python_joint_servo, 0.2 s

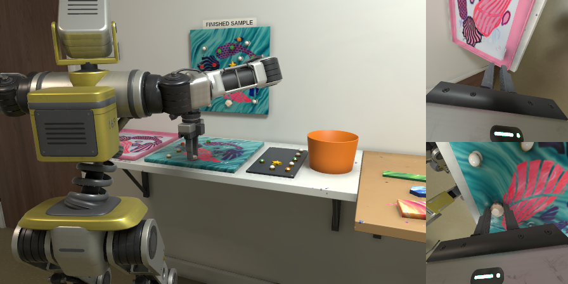R joints 106 58 -119 128 -93 73 -2, 339 -216 36, 0 0 -100, 94 -33 0, 28. L joints 117 80 -117 126 -104 56 -59, 445 282 131, 54 -20 -82, -77 28 -57, 14. Torso joints 339. Base. Camera -869 -394 416, 96 8 -27, 8 -100 -2
right.servo_j([1.842, 1.006, -2.071, 2.234, -1.625, 1.269, -0.030])
right.gripper.move(0.028)
left.servo_j([2.034, 1.399, -2.035, 2.206, -1.811, 0.976, -1.030])
left.gripper.move(0.014)
torso.move(0.339)
base.move(0.000, 0.000, 0.000)

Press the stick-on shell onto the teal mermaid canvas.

right.servo_j([1.818, 1.002, -2.081, 2.226, -1.652, 1.250, -0.028])
right.gripper.move(0.000)
left.servo_j([2.033, 1.396, -2.035, 2.204, -1.811, 0.975, -1.029])
